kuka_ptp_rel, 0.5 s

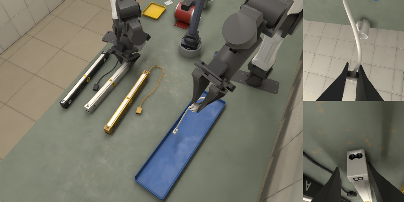R joints 45 -34 153 47 114 51, 193 -220 15, 45 -12 -89, 17 98 -5, 47. L joints 20 13 57 59 86 1, 479 134 319, 71 -33 -62, 38 92 -6, 17. Camera 811 156 826, -50 -21 -84, -39 92 0

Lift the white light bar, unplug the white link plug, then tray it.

R: PTP_REL {A1 2.44, A2 -5.82, A3 -16.08, A4 21.33, A5 -1.10, A6 2.33}
R: GRIP(46.3)
L: GRIP(7.0)
